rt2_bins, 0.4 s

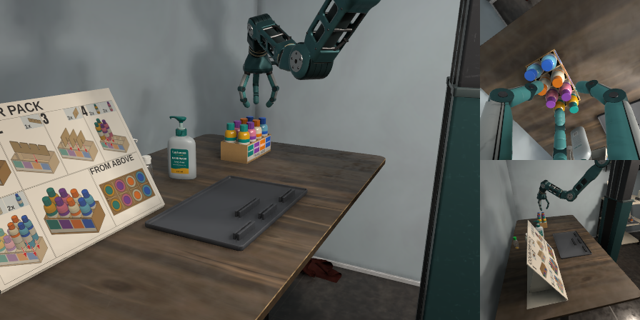R 465 -383 177, -1 -1 -100, -41 91 -1, 61, tips 0 -39 153, 33 19 153, -33 19 153. Base. Camera 3 1009 398, 34 -90 -27, -94 -35 1

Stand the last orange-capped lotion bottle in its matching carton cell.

0 113 142 155 128 128 128 117 128 126 128 130 129 128 127 129 128 128 128 128
